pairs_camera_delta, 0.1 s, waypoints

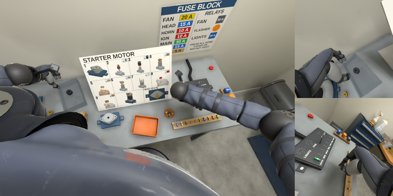R 246 32 704, 9 44 89, 99 -11 -4, 0, tips 14 40 124, 16 54 125, 6 44 64, -10 41 57, -22 41 52. L -440 -80 656, 0 45 89, 32 85 -43, 44, tips 15 -17 124, 23 -77 125, 6 -76 125, -10 -40 66, -21 -39 60. Base. Head 23 63. Camera 709, 0 -45 -89

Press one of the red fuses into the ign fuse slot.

R: position x=+2 y=-65 z=+30 rotation rx=+0.2 ry=+0.0 rz=-0.1 thumb thumb_x=+3 thumb_y=+23 thumb_z=-11 index index_x=+5 index_y=-23 index_z=-11 middle middle_x=+0 middle_y=+1 middle_z=-1 ring ring_x=+0 ring_y=+0 ring_z=+0 little little_x=+0 little_y=+0 little_z=+0 | L: position x=+0 y=+0 z=-1 grip=+1 thumb thumb_x=+0 thumb_y=+0 thumb_z=+0 middle middle_x=+0 middle_y=+1 middle_z=+0 ring ring_x=+0 ring_y=+0 ring_z=+0 little little_x=+1 little_y=+0 little_z=+0 | base forward=+0 left=+0 turn_left=+0.0 | head pan=-0.9 tilt=-0.7
